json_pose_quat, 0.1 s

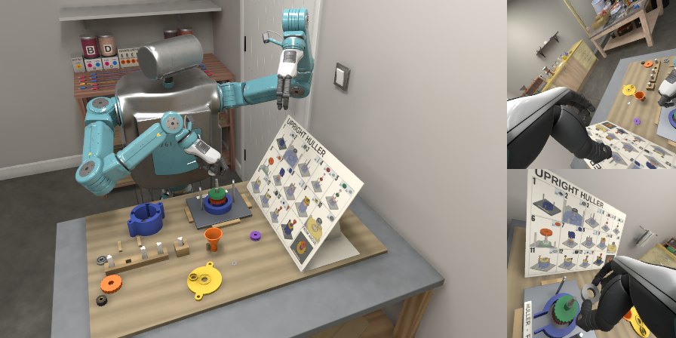R 434 63 180, -13 16 -98, 76 65 0, 18, tips 17 23 107, 17 69 108, 6 45 63. L 520 262 449, 0 1 -100, -86 50 0, 68, tips 15 -5 124, 23 -88 126, 7 -88 125. Base. Camera 1429 -210 881, -77 32 -55, 38 93 1
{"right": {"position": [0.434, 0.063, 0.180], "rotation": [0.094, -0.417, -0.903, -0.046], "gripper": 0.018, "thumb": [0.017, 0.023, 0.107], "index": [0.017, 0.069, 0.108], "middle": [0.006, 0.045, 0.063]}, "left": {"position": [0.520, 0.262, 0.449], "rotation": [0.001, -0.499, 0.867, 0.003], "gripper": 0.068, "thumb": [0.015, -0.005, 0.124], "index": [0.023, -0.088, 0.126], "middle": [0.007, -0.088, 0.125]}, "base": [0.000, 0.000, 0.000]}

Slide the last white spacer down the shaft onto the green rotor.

{"right": {"position": [0.424, 0.075, 0.182], "rotation": [0.093, -0.419, -0.902, -0.047], "gripper": 0.003, "thumb": [0.017, 0.026, 0.105], "index": [0.018, 0.064, 0.107]}, "left": {"middle": [0.007, -0.087, 0.125]}}
